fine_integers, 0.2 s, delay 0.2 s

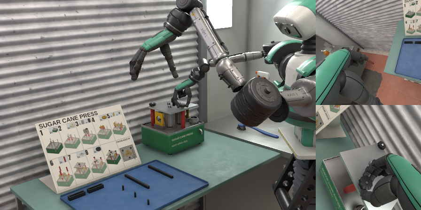R 440 -533 230, 0 0 -100, 98 -20 0, 24, tips 13 27 124, 24 67 125, 6 64 124, -10 40 59, -21 40 53. L 504 207 526, 0 0 -100, -100 0 0, 96, tips 15 12 123, 21 -106 124, 4 -106 125, -13 -107 122, -28 -104 102. Base. Camera 403 1315 739, 8 -96 -26, -100 -8 -4
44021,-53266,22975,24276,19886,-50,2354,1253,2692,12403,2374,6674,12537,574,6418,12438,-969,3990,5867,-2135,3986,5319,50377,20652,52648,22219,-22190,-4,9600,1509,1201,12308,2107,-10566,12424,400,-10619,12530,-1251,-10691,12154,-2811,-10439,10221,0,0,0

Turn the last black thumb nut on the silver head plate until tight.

44197,-53016,23030,24557,19486,-3,2856,1248,2376,12422,2389,6984,12548,565,6755,12460,-997,3995,6022,-2113,3970,5476,50449,20749,52607,22214,-22185,2,9600,1509,1201,12308,2107,-10566,12423,400,-10619,12530,-1251,-10691,12154,-2811,-10439,10221,-4,-5,5
